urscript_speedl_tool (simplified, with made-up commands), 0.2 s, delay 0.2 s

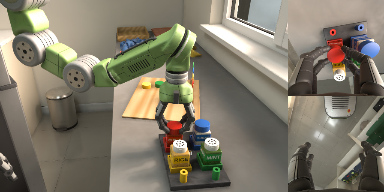R -352 371 340, 0 100 0, 77 0 64, 126, tips 18 -74 147, 18 74 147, -18 74 147, -18 -74 147. L 82 414 606, 0 100 0, 99 0 -10, 27, tips 19 20 145, 18 -22 146, -18 -21 146, -18 21 146. Base. Camera 508, -1 46 89, 100 2 0

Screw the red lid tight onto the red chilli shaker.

right: speedl(in_tool([0.000, 0.000, 0.000, 0.00, 0.00, 0.00]), a=5)
right: rq_move(0)
right: set_thumb([0.000, 0.000, 0.000])
right: set_index([0.000, 0.000, 0.000])
right: set_middle([0.000, 0.000, 0.000])
right: set_ring([0.000, 0.000, 0.000])
left: speedl(in_tool([-0.004, -0.001, 0.000, 0.00, -0.01, 0.37]), a=5)
left: rq_move(224)
left: set_thumb([0.000, 0.000, 0.000])
left: set_index([0.000, 0.000, 0.000])
left: set_middle([0.000, 0.000, 0.000])
left: set_ring([0.000, 0.000, 0.000])
set_base([0.000, 0.000, 0.00])
